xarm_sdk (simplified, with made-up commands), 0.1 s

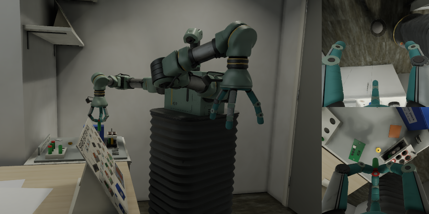R 352 -414 171, 1 -1 -100, -99 10 -1, 13, tips 0 -14 131, 13 7 131, -13 7 131. L 330 500 334, 0 0 -100, 0 -100 0, 142, tips 0 82 147, 71 -41 147, -71 -41 147. Base. Camera 971 996 470, -59 -79 -13, -80 60 3
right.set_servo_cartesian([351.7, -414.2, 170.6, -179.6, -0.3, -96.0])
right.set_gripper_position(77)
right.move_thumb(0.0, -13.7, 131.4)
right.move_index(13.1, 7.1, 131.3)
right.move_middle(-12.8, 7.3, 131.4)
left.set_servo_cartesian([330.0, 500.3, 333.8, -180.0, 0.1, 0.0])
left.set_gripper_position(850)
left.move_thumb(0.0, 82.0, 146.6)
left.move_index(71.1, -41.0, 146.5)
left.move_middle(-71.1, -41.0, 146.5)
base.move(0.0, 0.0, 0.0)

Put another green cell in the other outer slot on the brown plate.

right.set_servo_cartesian([280.9, -414.2, 183.8, -180.2, 0.2, -102.0])
right.set_gripper_position(0)
right.move_thumb(0.0, -4.8, 125.6)
right.move_index(-0.2, -0.4, 121.4)
right.move_middle(0.4, 0.1, 121.5)
left.set_servo_cartesian([329.8, 500.3, 333.9, -179.9, 0.0, 0.0])
